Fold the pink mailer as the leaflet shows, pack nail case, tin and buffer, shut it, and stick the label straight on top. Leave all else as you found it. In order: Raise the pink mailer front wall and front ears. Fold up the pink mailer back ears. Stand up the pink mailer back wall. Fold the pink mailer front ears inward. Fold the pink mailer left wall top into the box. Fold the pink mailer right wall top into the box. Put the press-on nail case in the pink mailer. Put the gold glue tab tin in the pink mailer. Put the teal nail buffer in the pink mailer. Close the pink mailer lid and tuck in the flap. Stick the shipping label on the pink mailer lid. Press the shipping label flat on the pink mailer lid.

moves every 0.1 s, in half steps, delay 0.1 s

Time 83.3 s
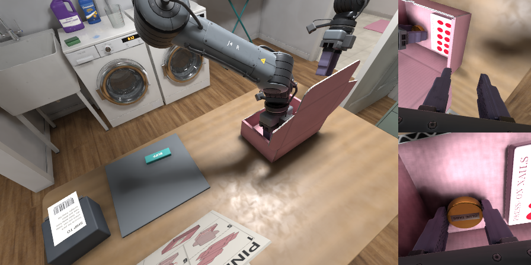C550 R554637351511598483584500554050e480531352 L599602393479588456577542549040e644502481

hold
hold
hold
R500456500
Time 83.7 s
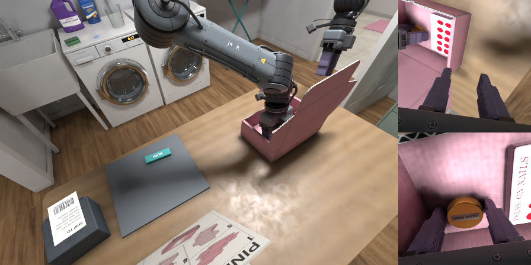C550 R554637351511598483584500554059e480531352 L599602393479588456577542549040e644502481

R500410500e471482471
R496394496e473478469
R488402494500498500500e475480473
R459432480500486502500e455476468
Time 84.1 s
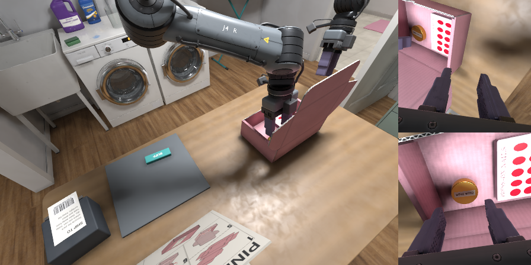C550 R554619351512598483584500554059e475528347 L599602393479588456577542549040e644502481

R425464465502474506500e429470463
R406486458502464506500e415466463
R404498456502460506500e411462469
R403504460502460508500e415462477
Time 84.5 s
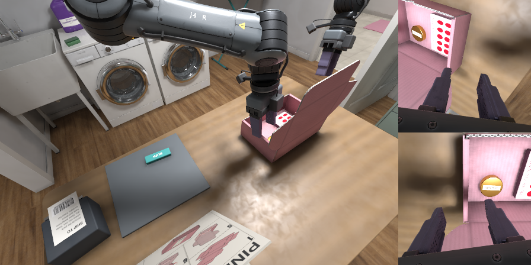C550 R537612343512598486570502571059e461522339 L599602392479588456577542549040e644502481

R403502462502460506500e419460483
R401508476504460506500
R396512490502460506500
R398514502502460506500
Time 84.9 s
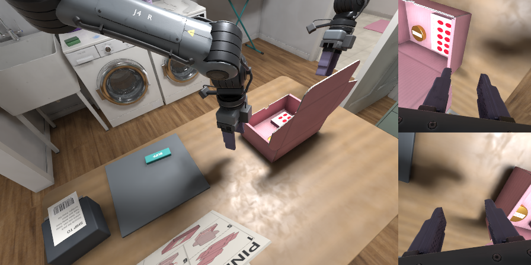C550 R518613337510599491548503588059e442514336 L599602392479588456577542549040e644503481

R398516506502458508500
R398518508502458508500
R398518508502460506500
R398516508502460506500e441464516
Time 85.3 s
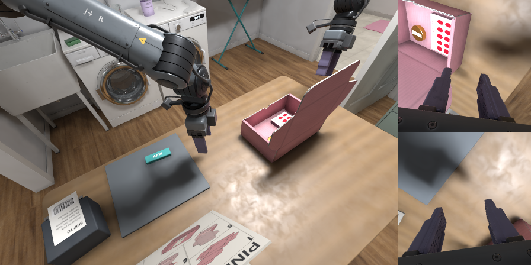C550 R492617338507600495514504599059e425507338 L599602393479588456577542549040e644502481

R398516508502460506500e447464516
R398516506502460506500
R396518508502458506500
R398516508502458506500
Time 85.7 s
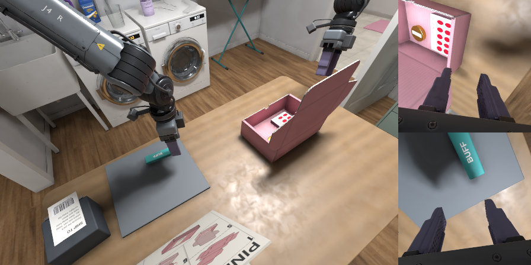C550 R469620340503600498483502598059e413499342 L599602393479588457577542549040e644502481

R406516508502462506500
R442510504502478504500
hold
R500500500
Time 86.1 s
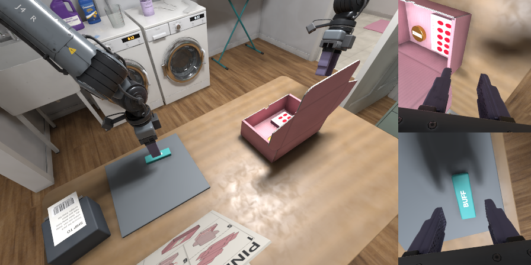C550 R452623341500600500461500592059e405494346 L599602393479588457577542549040e644502481

hold
R500506500500500500497
R500544498
R500578500
